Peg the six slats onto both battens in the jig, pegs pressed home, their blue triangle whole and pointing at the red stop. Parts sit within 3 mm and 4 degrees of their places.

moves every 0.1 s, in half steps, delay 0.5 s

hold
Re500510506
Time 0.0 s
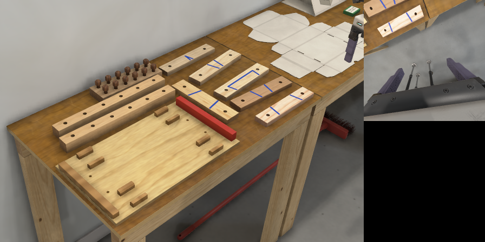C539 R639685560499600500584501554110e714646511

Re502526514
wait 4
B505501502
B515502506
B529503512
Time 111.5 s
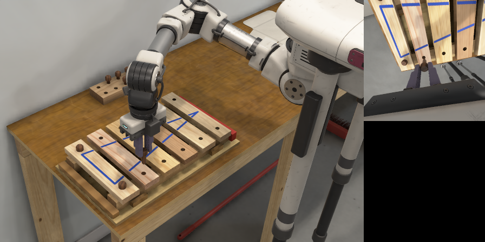C539 R483717479500600500572500569019e513660565

R496528502498500501500
R498534501
R498528501
R500524500
R500526500
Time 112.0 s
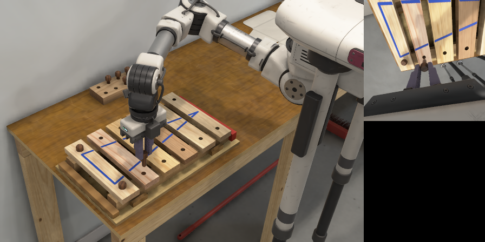C539 R482719478500600500572500569019e513661565

R501532497
R501538497
R501542497
R500542500
R500536500
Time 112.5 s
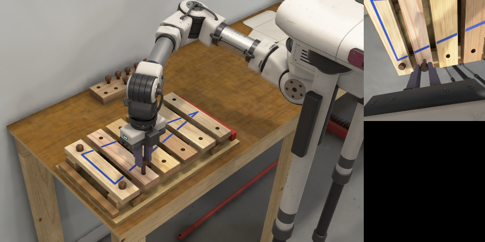C539 R482725479500600499572501569020e512664565

R500526500
hold
hold
R500508500
R500502500499500498512
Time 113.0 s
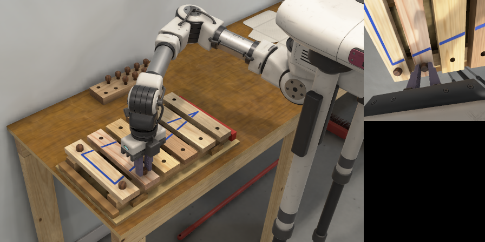C539 R482734478499600499572501569020e511667565

R500500500
hold
hold
hold
hold
R498488501
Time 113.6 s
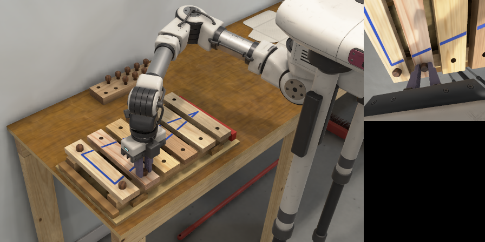C539 R482734478499600499572501569019e511668565

R500474500
R500450500
R500432506
R494426537
R486436571e539482551
R481458601
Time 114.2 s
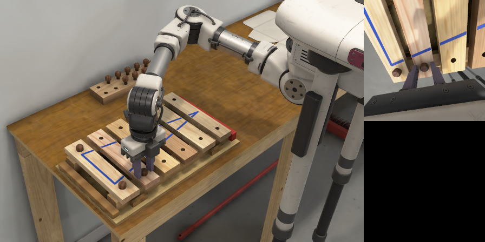C539 R482733478500600499572501569031e511668565

R478480613
R477494618
R478498620
R478500620
R476502620503500501500
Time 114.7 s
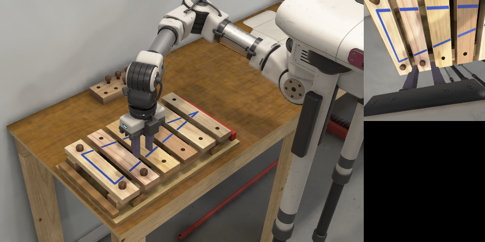C539 R481717488500600499572501569031e519661574

R476502620
R478500620502500499500
R478500620
R476500618
R476500618
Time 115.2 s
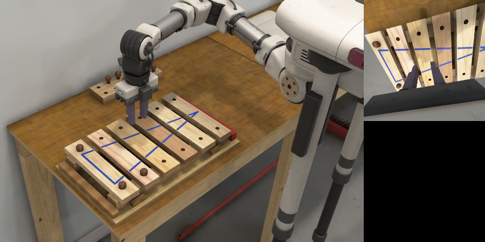C539 R475715517500600498572501569031e534664590

R476500618
R478500620
R478500620502500499500
R476502618
R476506618
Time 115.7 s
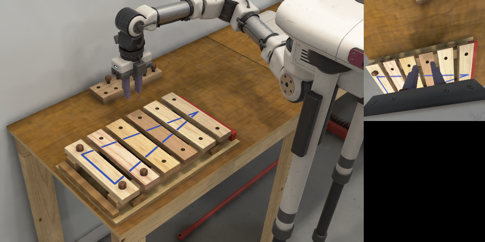C539 R470715545500600499572501569031e544666597

R478524613
R481544601
R486564571
R491570541
R494556516
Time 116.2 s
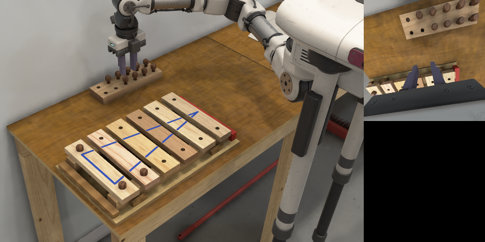C539 R463716578501600499572500569031e551668600

R497536503
R500516500
R500508500
R500504500
hold
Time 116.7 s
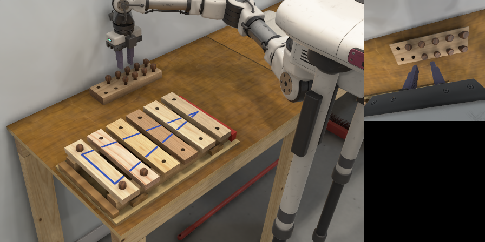C539 R460729597501600500572500569031e550675601

hold
hold
R500514500
R500528500501502502500
R500536500
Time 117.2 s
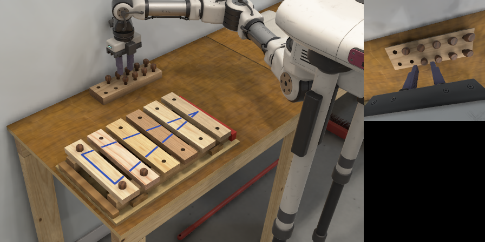C539 R460732597501600500572499569031e550676601

R500530500
R497522499
R497516499
R500510500
hold
hold
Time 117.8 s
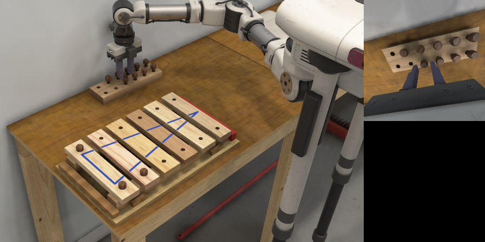C539 R460737597500600501573500569031e551679602

R500498500500500500469
hold
hold
hold
hold
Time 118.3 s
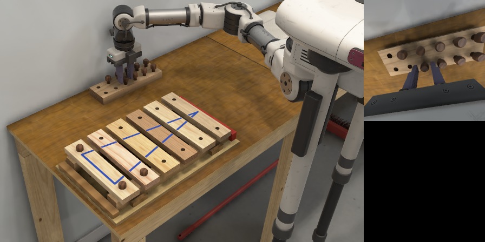C539 R460740597500600501573500569031e551680602

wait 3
R500490500
R500476500
R500452500
R500430496
R499410481
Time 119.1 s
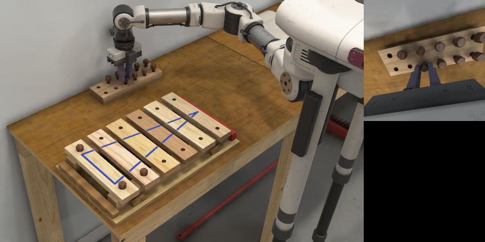C539 R460740597500600501573500569019e551680602

R496404460
R491418432
R489442407
R487468391
R487486384
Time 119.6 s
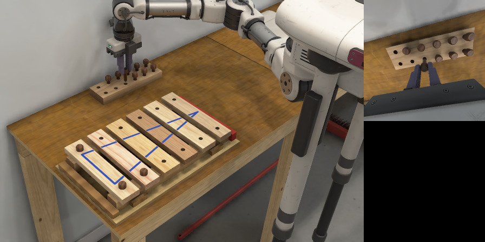C539 R460729597500600501573500569019e551676602

R486496382e457498475
R488500382500498500500e454502472
R488500382
R486500382
R486500382
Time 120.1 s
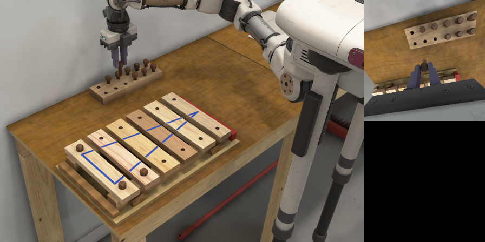C539 R457714576500600501573500568019e546666598

R486502382
R486502382
R487504384
R487508397
R489514416
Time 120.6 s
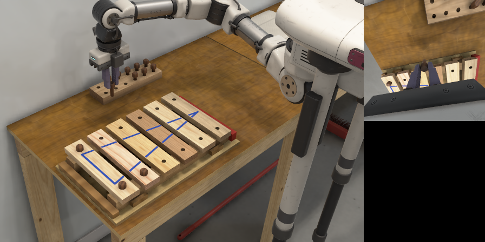C539 R454713546500600501572500569019e534666590

R494518448
R496518476
R500512494
R500508500
hold
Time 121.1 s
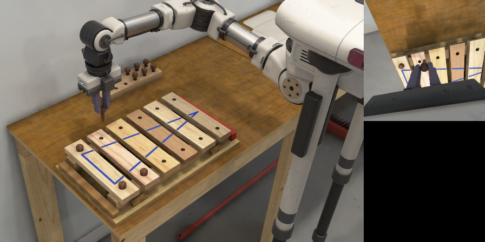C539 R450715516500600501572500569019e519665575

hold
hold
R499514498498500501500
R499528498
R498534501
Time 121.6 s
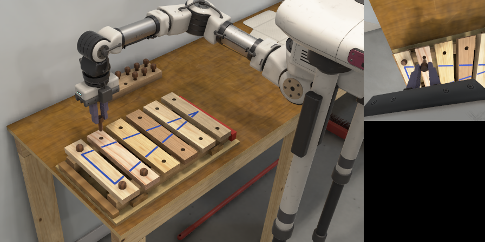C539 R450718513500600501572500569019e517666574

R498528501
R500526500
R500526500
R500532500
R499538498
R499542498
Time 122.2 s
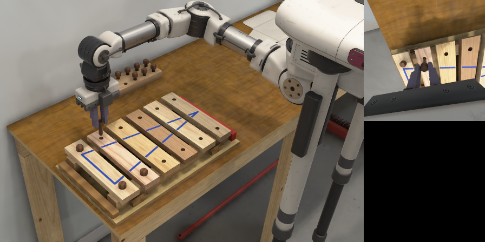C539 R450722513499600500572500569019e517668574

R499544498498500501500
R499540498
R499530498
hold
hold
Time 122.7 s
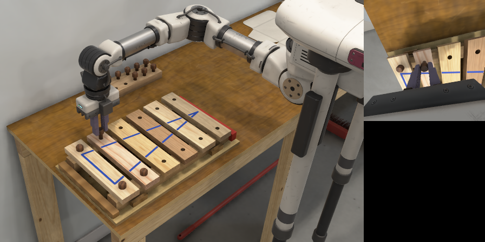C539 R450729513499600500572500569020e517672575

R499510498
R499502498500500500512
R499500498
hold
hold
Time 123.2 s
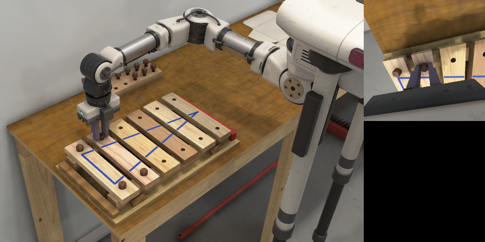C539 R450734513499600500572501569019e517674575

R500500500
hold
hold
hold
R500490500
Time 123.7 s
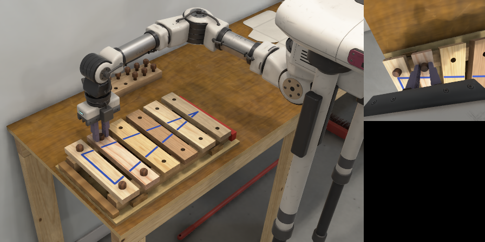C539 R450734513499600500572501569031e517674575

R500476500
R501450502
R501432508
R506422536
R514430566
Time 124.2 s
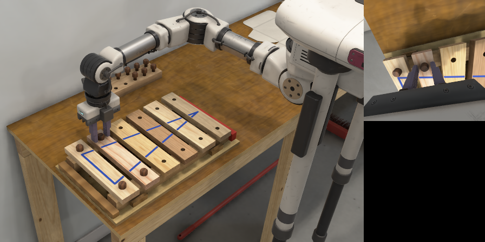C539 R450734513499600500572501569031e517674575

R520452596
R522474610501500497500
R522492616
R522498616
R523500618
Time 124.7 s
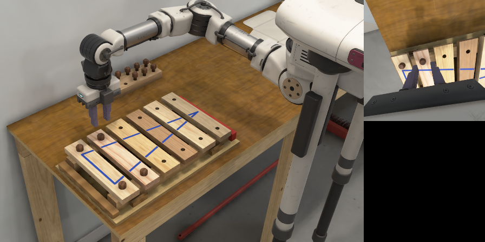C539 R450719517498600500572501569031e519668576

R523500618
R522500616
R522502616
R521500619
R523500618
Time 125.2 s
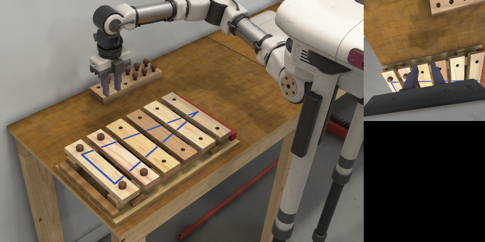C539 R456714548499600500572501569031e536665592

R522502616
R522510614501500497500
R521530608
R518550594
R512568566
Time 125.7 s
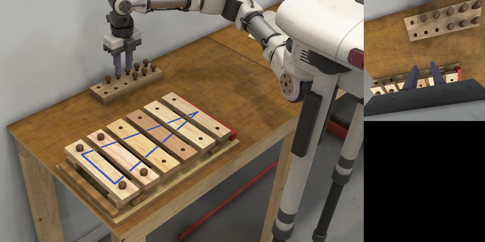C539 R461714575499600500572501569031e548667599

R506572536
R502556514
R500534504
R500514500
R500508500
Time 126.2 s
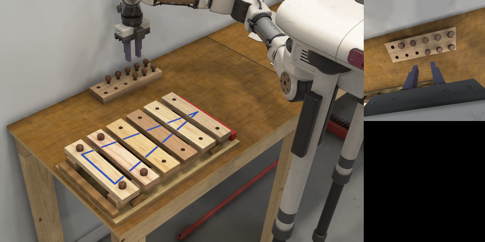C539 R467721601501600500572499569031e557670603

R500504500
hold
hold
hold
R500514500
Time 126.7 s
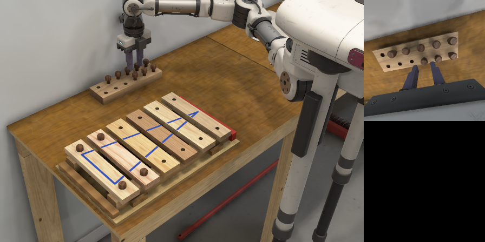C539 R467732604501600500572499569031e558676604

R499526498499500503500e503524503
R499534498
R500532500
R500526500
R500516500
R500506500
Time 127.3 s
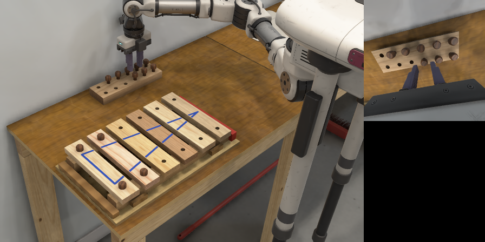C539 R467734604501600501572499569031e558676604

R500502500
hold
R500500500500500500469
hold
hold
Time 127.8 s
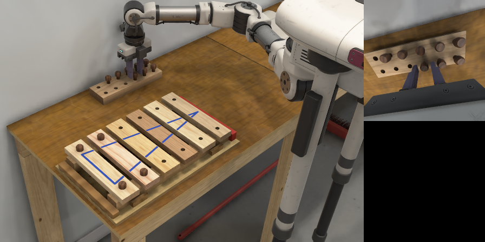C539 R467740604500600500572500569031e559681605

hold
hold
hold
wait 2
R500488500
R500470500
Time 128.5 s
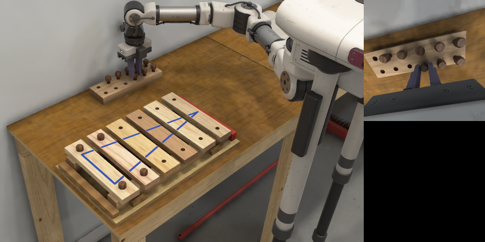C539 R467740604500600500572500569020e559681605

R499440498
R501418493
R508404473
R515404448
R520426418
R527452398
R530480386499500498500
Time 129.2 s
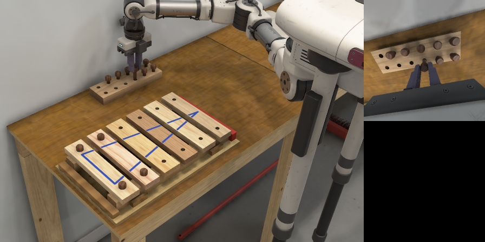C539 R467732604499600500572500569019e559678605

R531492383
R530500379
R531502381
R530502379
R530500379500500500500
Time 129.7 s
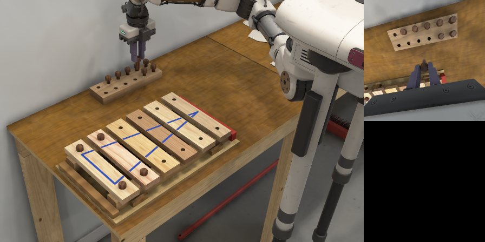C539 R472714586499600500572500569019e560668604

R528500380
R531502381
R531502381
R531500381
R529500382
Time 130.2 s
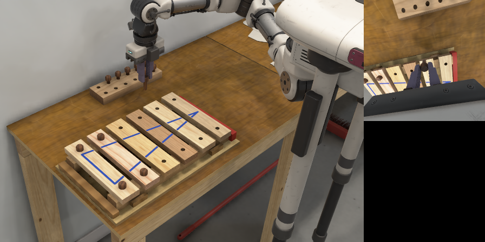C539 R479713556500600500572500569019e558665603

R529500382
R529500382
R529502382
R526508392
R524514406
